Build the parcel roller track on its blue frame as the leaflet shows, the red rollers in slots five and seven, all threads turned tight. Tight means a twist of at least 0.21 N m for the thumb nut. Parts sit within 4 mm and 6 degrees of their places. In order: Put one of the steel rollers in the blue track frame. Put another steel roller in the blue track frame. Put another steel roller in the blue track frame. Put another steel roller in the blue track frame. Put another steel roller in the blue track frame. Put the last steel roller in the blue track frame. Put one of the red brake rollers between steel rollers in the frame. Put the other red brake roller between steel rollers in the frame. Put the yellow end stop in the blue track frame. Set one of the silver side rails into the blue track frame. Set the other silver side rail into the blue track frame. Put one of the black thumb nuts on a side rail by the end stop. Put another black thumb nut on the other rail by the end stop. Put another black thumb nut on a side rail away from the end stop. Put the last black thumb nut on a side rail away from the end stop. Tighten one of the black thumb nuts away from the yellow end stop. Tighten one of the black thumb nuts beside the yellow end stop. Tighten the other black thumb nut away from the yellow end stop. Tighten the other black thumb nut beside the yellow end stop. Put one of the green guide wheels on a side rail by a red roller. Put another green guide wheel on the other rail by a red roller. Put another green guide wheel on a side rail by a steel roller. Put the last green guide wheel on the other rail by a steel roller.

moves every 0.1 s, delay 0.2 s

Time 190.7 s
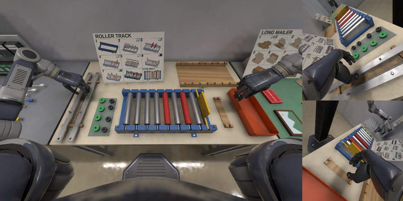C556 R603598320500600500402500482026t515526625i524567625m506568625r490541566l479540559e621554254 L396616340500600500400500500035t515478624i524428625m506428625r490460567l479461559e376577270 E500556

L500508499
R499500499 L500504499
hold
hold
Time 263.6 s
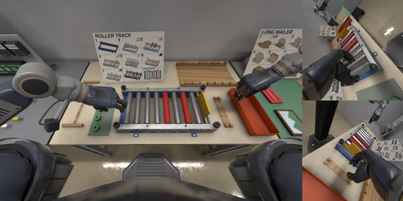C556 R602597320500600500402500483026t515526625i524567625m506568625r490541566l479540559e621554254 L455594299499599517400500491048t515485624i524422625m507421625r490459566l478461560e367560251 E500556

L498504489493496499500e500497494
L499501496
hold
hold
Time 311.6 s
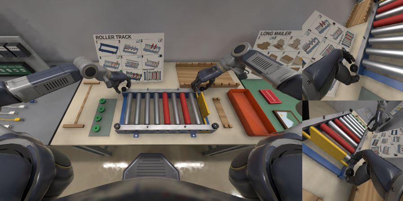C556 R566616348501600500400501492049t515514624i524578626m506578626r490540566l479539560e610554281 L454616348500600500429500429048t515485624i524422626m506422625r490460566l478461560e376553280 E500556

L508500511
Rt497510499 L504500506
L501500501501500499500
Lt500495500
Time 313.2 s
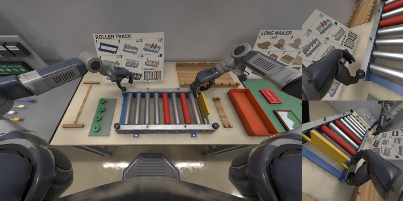C556 R564615345501600500400501492055t512508624i524578626m506578626r490540566l479539560e611552279 L457615356500600500429500429049t511486624i524422626m506422625r490460566l478461560e380554285 E500556

R487499500t503526497 L507499500t508490499
R487499501t501528496 L505499499t506499500
R487498502t499529496 L504500498t504503500
R487498504t497530495 L502500497t502507501
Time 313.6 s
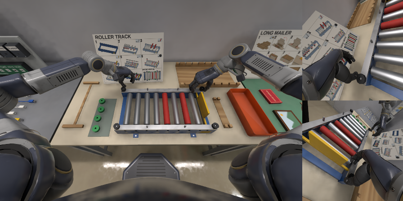C556 R562616345501600500400501492056t518507625i524578626m506578626r490540566l479539560e611552279 L459615357500600500429500429036t515473623i524422626m506422625r490460566l478461560e381554287 E500556

R497499499500500500500t496532495 L498500499t501508501 B500500500
R498499498t494534494 Lt500509501
Rt494531494 L496501499t499510501
Rt495529493 Lt498512501
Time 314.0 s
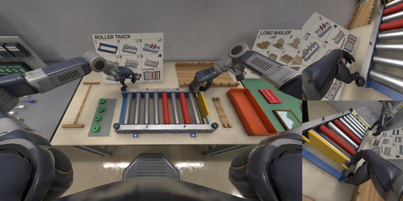C556 R563616346503600499400503493050t519513624i524578626m506578626r490540566l479539560e610553280 L461615357500600500429500429039t519476623i524422626m506422625r490460566l478461560e382554288 E500556

Rt494529493 Lt497513501
Rt494528493 Lt496515501
Rt493528493 Lt496516501
Rm501500500 L496501497t496517501
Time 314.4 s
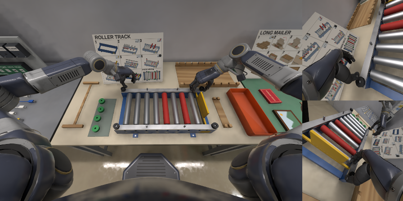C556 R563616345502600499400502493048t518515624i524578626m506579625r490540566l479539560e610553279 L461615357500600501429501429040t518477624i524422626m506422625r490460566l478461560e382554288 E500556

Rt493527494 L496501495t496518500
Rt492527494 L497501493t496519500
L498501492t497521500
Rt491527494 L497502491t499522500
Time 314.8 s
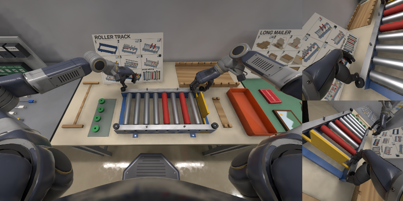C556 R563616345502600499400502494048t518516624i524578626m507578625r490540566l479539560e610553279 L461615357501600501429501429041t515478624i524422626m506422625r490460566l478461560e381554288 E500556

L495502491t501524500
Rt491527494 L494502490t503525500
Rt490527494 L493503489t505528500
R497498499500500500500 L497500499500500500500t507530500
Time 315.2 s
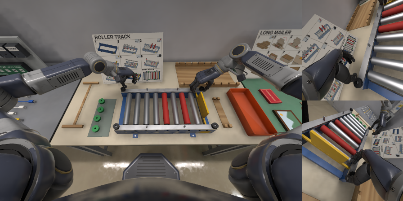C556 R563616345502600499400502494048t517515624i524578626m507578625r490540566l479539560e610553279 L462614355501600501429501429039t510476623i524422626m506422625r490460566l478461560e381554287 E500556

Rt490527493m499500500 Lt509533500
Lt508532499
Rt492522494 Lt508530498
Rt492520494 Lt508529498
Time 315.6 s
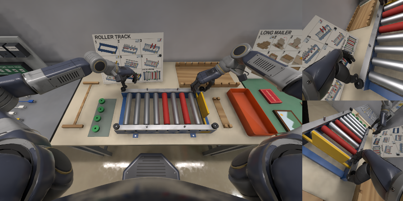C556 R565616344503600498400503495044t514519624i524578626m507579625r490540566l479539560e611552278 L462614356501600502429502430044t512481624i524422626m506422625r490460566l478461560e381554288 E500556

Lt509528498
Rt492518495 Lt509526498
R492498500t492518495 Lt510524498
R495492496t492517496 L499500499t511522498
R498485492t492516496 L502497506t511520498
R501481497t495515496 L494493499t509515498
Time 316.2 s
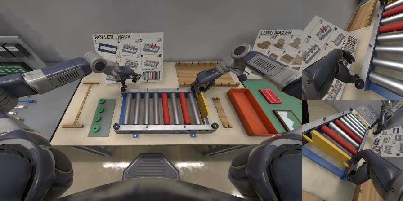C556 R565616344503600498400503495044t514519624i524578626m506578625r490540566l479539560e611552278 L462614356501600503429503430045t514482624i524422626m506422625r490460566l478461560e381554288 E500556

R503482506t497509497e497497503 L481490484t503505498e487493484
R506491512t503492502e493495511 L474494476t496500500e481495475
R508500512t507484504 L476500476t491490502e481501472
R506509508t507484503 L485509484t491489502e488507482
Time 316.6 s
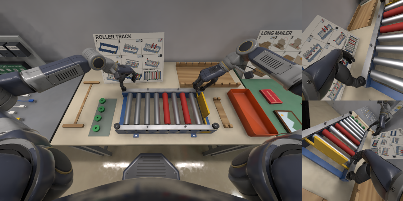C556 R567609344502600499400502494029t507534620i524578626m506578625r490540566l479539560e612550277 L460610355500600501429501430061t525498622i524422626m506422625r490460566l478461560e381552286 E500556

R503516502t504489501 L495516494t494491502e497508496
R501512500 L500512499
L500504500
Lt500499500
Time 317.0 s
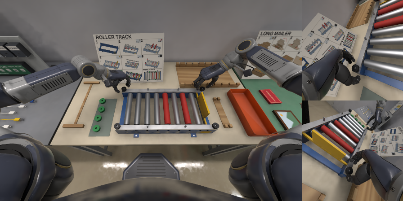C556 R569613348502600499400502494046t514518624i524578626m506578625r490540566l479539560e611552280 L454614348501600502429502429050t516487624i524422626m506422625r490460566l478461560e376554279 E500556

hold
hold
hold
hold
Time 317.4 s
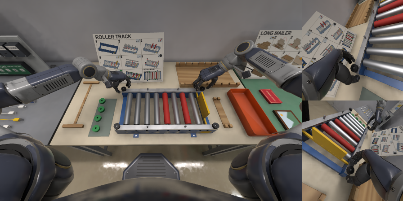C556 R569614348502600499400502494048t514515624i524578626m506578625r490540566l479539560e611552280 L454615348501600501429501429048t515485624i524422626m506422625r490460566l478461560e376554279 E500556

L501499499
L501499499
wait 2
Re500506500
Re501516499
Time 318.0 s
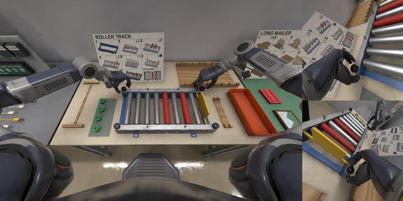C556 R569614348502600499400502494048t514515624i524578626m506578625r490540566l479539560e611552280 L454615348501600501429501430048t515485624i524422626m506422625r490460566l478461560e376554279 E500556

Re499526500
Re498532499
Re496530500
Re493529503
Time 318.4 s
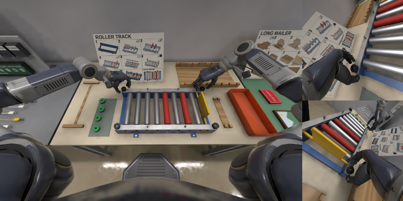C556 R569614348502600499400502494048t514515624i524578626m506578625r490540566l479539560e611558280 L454615348501600501429501429048t515485624i524422626m506422625r490460566l478461560e376554279 E500556

Re491529503
Re490527504 L500500499
Rt501503501i500497500m501498500e488526505 Lt500498500i500503500m500502500
R501501499501499500500t500505501i500495500m501495500 Lt500495500i500506500m500505500
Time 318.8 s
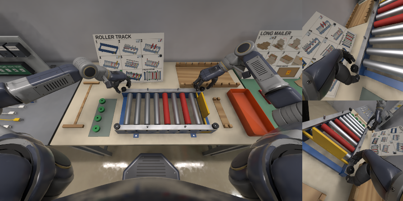C556 R569614348502600499400502494048t514515624i524578626m506578625r490540566l479539560e609572280 L454616348501600501429501429048t515485624i524422626m506422625r490460566l478461560e376554279 E500556

R503504500501497502500i500495500 L500500499499500500500
Rt500505500i500494500m500495500 Lt499496500i500507499m500505500
Rt500505500i500494500m500495500 L500499499t499496500i500507500m500505500
R500500499t500505500i500494500m500495500 Lt500496500i500506500m500505500
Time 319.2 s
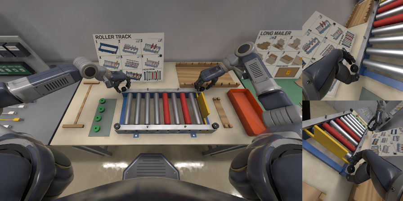C556 R570615348500600500400500492039t515520625i524574626m507574625r490540566l479539560e606579281 L454616348500600500429501429039t516481624i524428626m506426625r490460566l478461560e377554279 E500556

Rt500505500i500494500m500495500 Lt500496500i500505500m500505500
Rt500506500i500494500m500495500 Lt500495500i500506500m500505500
Rt500506500i500494500m500495500 Lt500495500i500506500m500505500
Rt500506500i500494500m500495500 Lt500495500i500503500m500505500
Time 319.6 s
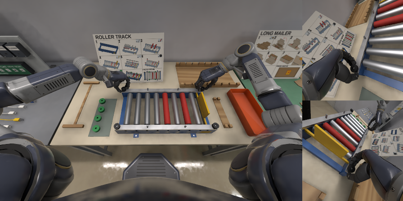C556 R570616348500600500400500491027t515525625i524566626m507568625r490540566l479539560e606579281 L454616348501600500429501429028t515477624i524435626m506432625r490460566l478461560e377554279 E500556

R500499499501501500500t500504499i500497499m500498499 Lt500495500i500500499m500505500
R500499499501511500500t501517495i498492497m499493497r500500498l500500498 L499499499500511500500t500496499i499505498m500501499
R500500499500524500500t503529489i497486495m499487494r500500497 L499499499500524501500t501484495i498511497m500506497r500500498l501499498
R500499499500531500500t504534485i497483494m499484493l501500497 L500500499500531500500t502476491i498516495m499511494r500500497
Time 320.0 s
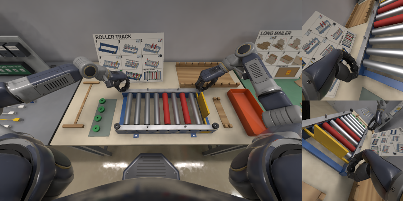C556 R570615348500600500400501494021t515528625i524563626m507566626r490540566l479539560e606579280 L454615348500600500428501431022t515473625i524436626m506436626r490460566l478461560e377554279 E500556

R500499500500532500500t506532486r500500497 L500499499500532500500t500477492m499511495l501499497
R500499501501532500500t509533486i497483494m499482492r500500497l501500498 L500499499500533500500t500474490i498517494m500512495r500500497e513512517
R500498501501533500500t512532486l500500498 L500499498500533500500t499472489i497518493m500513495r500500497l500500498
R501498501501534500500r500500497l500500498 L500499498500533500500t499469487i496520492m500514494l500500498
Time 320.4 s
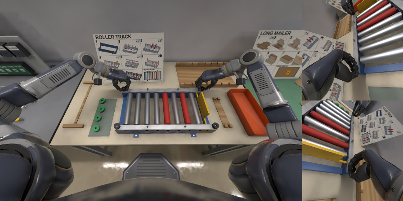C556 R570616348501600499408501538017t509531624i524561625m507566625r490540563l479539557e608585271 L454616349500600500405500470019t518471624i525437626m505438624r490459563l479460557e379563283 E500556

R501499502501534500500t515533486l500500498e503507482 L500499498500533500500r500500497l500500498e520501524
R502498502501533500500 L500499498500533501500t496469487m500513494l500499498
R503498502501533499500t518533485m498481492r500501497l500501498 L500499498500533501500r500499497l500499498
R503499502501534499500t520534485l500501498 L500499499500533501500e526494524
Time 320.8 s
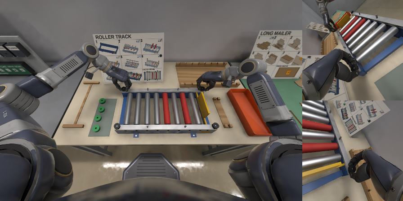C556 R570616348500600499436500577016t506531623i525559625m507566625r490540560l479540554e610590261 L454615348501600500402501519017t521470624i524438626m505439624r490460560l479460555e387565291 E500556

R504498502501534499500t522534485 L499499499500532501500t491470487r500499498l500499498
R504498501501524499500t524534485r500501499l500501499 L499499499500522500500
R505498501501511499500t526535484i497489495m499480491l500501499 L499499499500510500500t487471488r500499498l500499498
Rt517534484r499501499 Lt485471488
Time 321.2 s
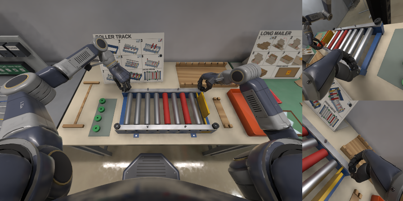C556 R569616348499600500477500597015t508531624i524556624m506567626r490541557l478541552e609593258 L455616348501600500420501561015t525469623i524438626m505440624r490459557l478459552e397564301 E500556

Rt495522489i498489495m500481492r499501499
Rt494513494 L499498498501500501500t489475490i497517494m500510495r500499500
Rt493505498i498492497m500489495r500500501l500500501 Lt494489497i499507498m500504498
R506498496t492487504i500505500m500500498l501498503 Lt501500500i500499500m500499500r500500501
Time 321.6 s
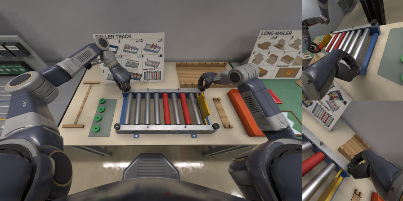C556 R569615349499600501482499598000t528551617i524555624m505561624r490542556l478541551e609593257 L455616348501600499423501564015t525469624i524438626m505440624r490458556l478458551e399564302 E500556

Rt489472507i500515501m500510500r500499506l501497506 L499498499t500502500i500498500m501498500r500501500
R506499497499499499500t488468507i501518501m501511500l501498506 L499498498501499501500t499503500i500498500m501497500
R507501497499484499500t487464507i500514501m501511501 L500498498500484501500t499504500i500497500m500496500e489500492
R507504497498464498500t485465505i500506501m501505501r500500502l500501503 L500499499500464501500t495510500i500491499m500490500r500501504l500501501
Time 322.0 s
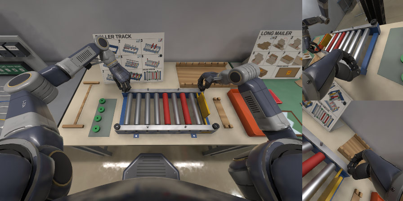C556 R569614348499600502482498598005t527545618i524564624m506567624r490541560l479539555e609593258 L455615348501600500423501564019t527471624i524435626m505437625r490458556l478458551e399564302 E500556

R502502499499454499500t491485501m500501501r500500502l500500502 L500500500500453500500t492508500m501489500l501502505e466505469
R499499500500451500500t498502500i500499500m500499500r500500502 L499500500500451499500t492505501i499495500m501493501l500502504
R499499500500451500500t502509500i500499500r500500502 L498500499501450499500t494501500r500501505l501502506e471496467
R499499499500452500500r500500502 L499499499501450500500t496500500
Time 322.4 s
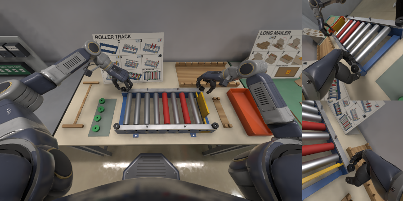C556 R570615348501600499434501575048t512511624i524574626m507574626r490541564l478539559e610589260 L454615348499600500401500516037t520479624i524427625m505427625r490459560l478460553e389565294 E500556

R500499499500456501500 L500498499501455499500r500500504l501500504e482477477
R500499499500461501500 L501499499501461499500r500500502l500500502e490469488
R500499499501467500500t500501500 L501499498501467499500r500500502e496467494
R500499499501480499500 L501499498500481499500
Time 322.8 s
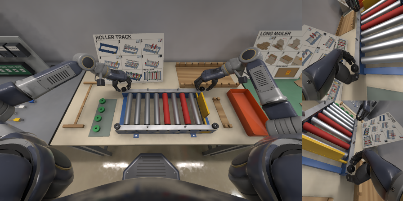C556 R570616348500600500401500516039t515519624i524573626m506573625r490541566l478539560e608583273 L454616349500600500414500448038t516479624i523427626m506426626r490460564l479461559e378560282 E500556

L500498499500493499500
hold
hold
R500501500499500500500t500504500i500495500m500496500 L499500498t500497501i500506500m500505500
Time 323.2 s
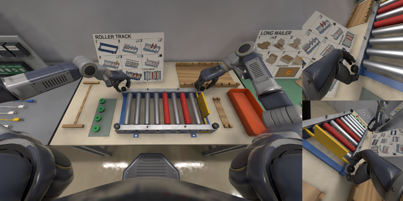C556 R570615348500600501400500491038t515520624i524573626m506573625r490541566l478539560e606579281 L454615348500600500430500429038t515479624i523427626m506426626r490460566l478461559e377550280 E500556

R500502500t500505500i500494500m500495500 L499501498t500496501i500507500
Ri500494500 L499501499500500501500t500496500i500507499m500506499
Rt500504500i500494500m500495500 Lt500495500i500507500m500506500
Rt500504500i500494500m500495500 Lt500495500i500506500
